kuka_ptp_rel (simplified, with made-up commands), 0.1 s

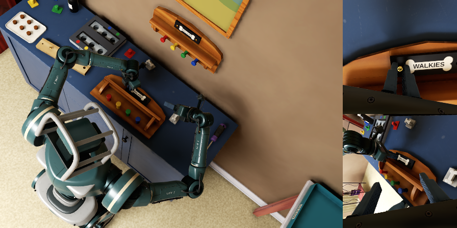R joints 60 40 -36 94 -79 83 10, 511 -121 218, 9 78 -62, 59 -54 -59, 75. L joints 94 29 -106 82 -85 76 35, 524 142 37, 0 0 -100, -30 -95 0, 10. Torso joints 337. Base. Camera -149 -333 1671, 39 12 -91, 61 -78 16

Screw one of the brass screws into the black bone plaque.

R: PTP_REL {A1 -0.07, A2 0.03, A3 0.00, A4 0.09, A5 -0.02, A6 -0.05, A7 0.01}
L: PTP_REL {A1 -0.42, A2 0.02, A3 0.57, A4 -0.20, A5 -0.23, A6 0.49, A7 -12.07}
L: GRIP(0.2)
